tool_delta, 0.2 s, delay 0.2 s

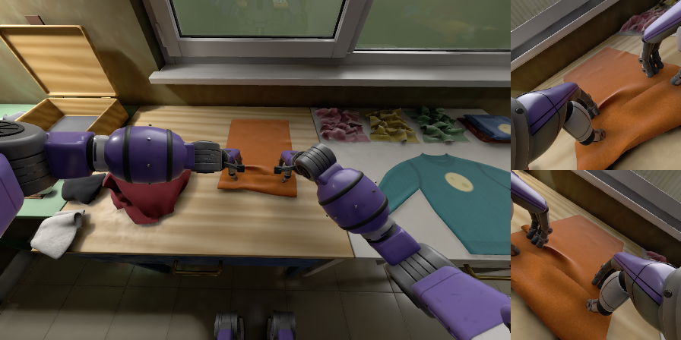R 99 494 357, -10 99 0, -4 -1 100, 31, tips 15 25 124, 21 70 125, 4 70 126, -13 71 122. L -67 493 365, 10 99 -1, -16 0 -99, 29, tips 15 -26 124, 21 -69 125, 4 -69 125, -13 -71 121. Base. Head 0 53. Camera 1293, 0 79 61, 100 0 0

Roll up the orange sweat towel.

R501489502500500500558t500464497i500522500m500524500r500522500 L500516503500500500541t500521500i500480499m499480499r500482499 B500500500
